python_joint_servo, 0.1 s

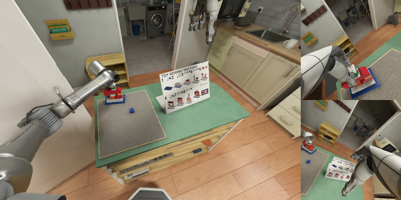R joints 89 59 -39 100 -103 100 -133, 585 -144 590, 0 0 -100, 99 16 0, 104, tips 9 -10 133, 25 112 135, 6 113 135, -11 113 131. L joints 44 40 -40 81 31 -66 53, 789 304 171, 3 -8 -100, -98 -21 -1, 14, tips 16 -30 123, 18 -70 124, 7 -49 68, -11 -46 60. Torso joints 889. Base. Camera 136 4 736, 67 3 -74, 4 -100 0
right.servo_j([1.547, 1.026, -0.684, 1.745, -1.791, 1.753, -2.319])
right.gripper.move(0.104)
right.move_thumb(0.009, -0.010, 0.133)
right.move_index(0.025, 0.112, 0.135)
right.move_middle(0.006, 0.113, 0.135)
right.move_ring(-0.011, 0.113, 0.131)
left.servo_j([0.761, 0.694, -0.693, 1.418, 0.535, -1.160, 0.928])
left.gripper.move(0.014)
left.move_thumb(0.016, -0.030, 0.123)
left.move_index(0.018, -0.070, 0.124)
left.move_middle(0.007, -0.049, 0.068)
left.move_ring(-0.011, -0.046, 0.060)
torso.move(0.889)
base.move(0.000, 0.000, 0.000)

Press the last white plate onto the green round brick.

right.move_middle(0.007, 0.113, 0.135)
left.servo_j([0.757, 0.693, -0.690, 1.418, 0.545, -1.161, 0.926])
left.gripper.move(0.000)
left.move_thumb(0.016, -0.038, 0.120)
left.move_index(0.019, -0.063, 0.121)
left.move_middle(0.007, -0.048, 0.068)
